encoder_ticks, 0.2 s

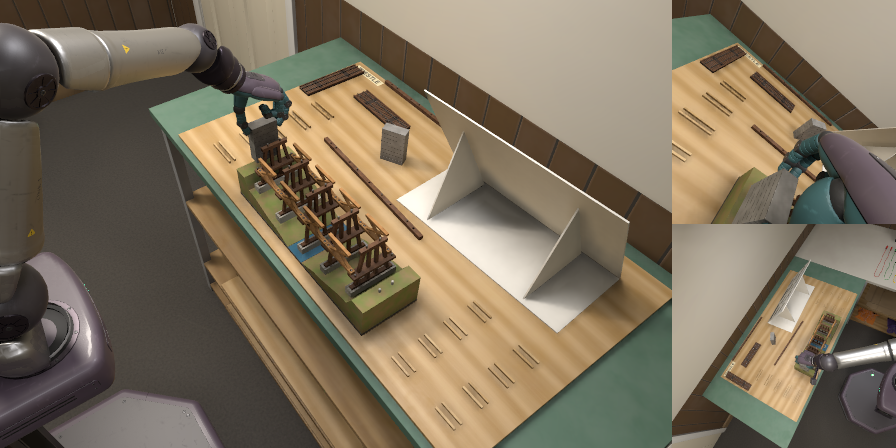R joints 4 24 33 95 -47 38 53, 583 174 182, 0 -2 -100, 100 1 0, 52, tips 16 11 124, 20 78 125, 4 78 126, -10 40 66, -21 39 59. Torso joints 600. Base. Camera 193 -633 861, 39 55 -74, 82 -58 0
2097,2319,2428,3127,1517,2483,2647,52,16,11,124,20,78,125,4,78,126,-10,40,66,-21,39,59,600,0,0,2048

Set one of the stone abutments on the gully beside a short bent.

2094,2326,2424,3129,1510,2480,2648,37,16,21,123,20,74,125,4,74,124,-10,40,66,-21,39,59,600,0,0,2048
